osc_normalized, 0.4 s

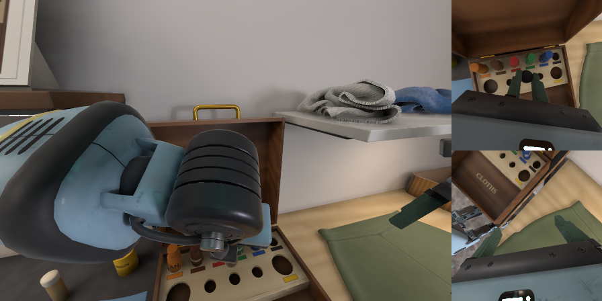R 350 -336 179, 21 40 -89, 88 -47 -1, 110. L 446 -55 145, 48 -15 -86, -29 -96 1, 21. Base. Head -9 20. Camera 237 -14 396, 93 -14 -34, -15 -99 0

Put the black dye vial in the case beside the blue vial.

[0.000, 0.000, 0.000, 0.000, 0.000, 0.000, -1.00, 0.072, -0.442, -0.043, -0.009, -0.003, -0.130, 0.71, 0.000, 0.000, 0.000, 0.000, 0.000]
